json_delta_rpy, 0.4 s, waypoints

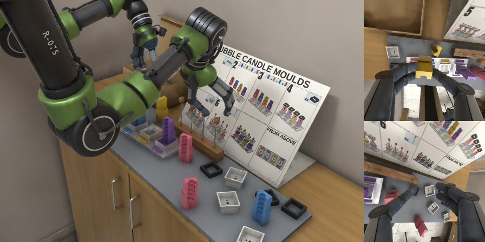R 555 -263 192, 30 -34 -89, 21 -89 41, 46, tips 0 -32 146, 12 31 147, -12 31 147. L 600 42 189, 1 0 -100, -13 -99 0, 26, tips 0 22 145, 12 -21 146, -12 -21 146. Base. Camera -136 -716 678, 65 54 -54, 65 -76 3

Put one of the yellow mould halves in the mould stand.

{"right": {"position": {"x": 19.4, "y": -119.2, "z": 3.3}, "rotation": {"roll": -17.5, "pitch": -12.3, "yaw": 18.9}, "grip": 0.36, "thumb": {"thumb_x": 0.0, "thumb_y": 0.0, "thumb_z": 0.1}, "index": {"index_x": 0.0, "index_y": 0.1, "index_z": -0.1}, "middle": {"middle_x": 0.0, "middle_y": 0.1, "middle_z": -0.1}}, "left": {"position": {"x": -60.9, "y": -83.6, "z": 4.7}, "rotation": {"roll": 0.3, "pitch": 0.5, "yaw": 2.7}, "grip": 0.08, "thumb": {"thumb_x": 0.0, "thumb_y": -10.4, "thumb_z": -3.2}, "index": {"index_x": 0.0, "index_y": 9.0, "index_z": -2.0}, "middle": {"middle_x": 0.0, "middle_y": 9.8, "middle_z": -3.0}}}
